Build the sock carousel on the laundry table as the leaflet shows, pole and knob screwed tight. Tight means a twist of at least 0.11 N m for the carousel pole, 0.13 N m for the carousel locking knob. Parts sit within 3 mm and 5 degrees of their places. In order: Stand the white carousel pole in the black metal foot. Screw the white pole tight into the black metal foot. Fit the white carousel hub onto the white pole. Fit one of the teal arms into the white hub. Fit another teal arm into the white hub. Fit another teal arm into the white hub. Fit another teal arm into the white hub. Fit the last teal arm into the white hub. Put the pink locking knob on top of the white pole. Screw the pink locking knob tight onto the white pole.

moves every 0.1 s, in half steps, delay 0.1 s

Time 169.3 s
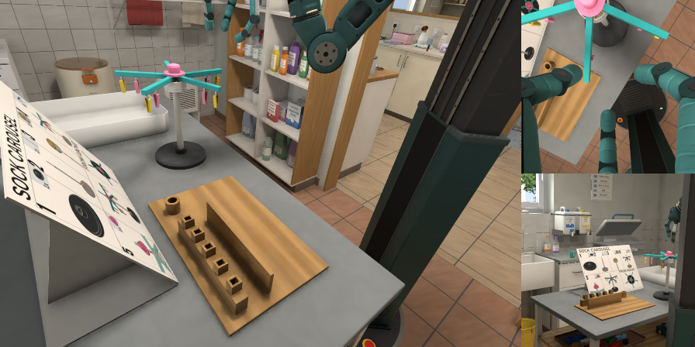C534 R486524430470595503579523557061t500461653i534519652m466519652e548531430

done
